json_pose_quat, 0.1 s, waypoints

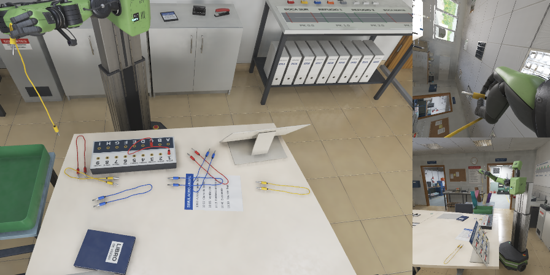R 394 -585 865, -9 -99 -9, 79 -13 60, 2, tips 17 34 106, 19 56 108, 7 45 63, -10 43 56. Base. Camera 1268 -708 1358, -42 48 -77, 68 73 8
{"arm": {"position": [0.394, -0.585, 0.865], "rotation": [0.589, 0.675, 0.300, -0.328], "gripper": 0.002, "thumb": [0.017, 0.034, 0.106], "index": [0.019, 0.056, 0.108], "middle": [0.007, 0.045, 0.063], "ring": [-0.010, 0.043, 0.056]}, "base": [0.000, 0.000, 0.000]}

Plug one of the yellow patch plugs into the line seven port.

{"arm": {"position": [0.394, -0.584, 0.875], "rotation": [0.585, 0.678, 0.299, -0.330], "gripper": 0.000, "thumb": [0.018, 0.044, 0.101], "index": [0.021, 0.047, 0.103], "middle": [0.007, 0.045, 0.062]}}
